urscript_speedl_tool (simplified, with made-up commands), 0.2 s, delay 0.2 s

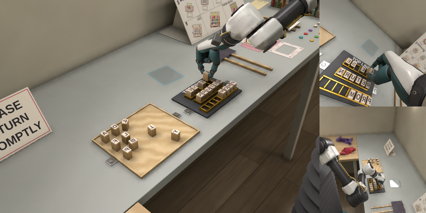R 132 540 887, 0 100 0, -72 0 70, 7, tips 15 32 124, 15 62 125, 7 45 63, -10 43 55, -22 42 51. Base. Camera 604, -2 60 80, 100 3 0

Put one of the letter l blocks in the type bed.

speedl(in_tool([-0.002, 0.001, 0.001, 0.00, 0.00, 0.00]), a=5)
rq_move(255)
set_thumb([0.000, 0.000, 0.000])
set_index([0.000, 0.000, 0.000])
set_middle([0.000, 0.000, 0.000])
set_ring([0.000, 0.000, 0.000])
set_little([0.000, 0.000, 0.000])
set_base([0.000, 0.000, 0.00])
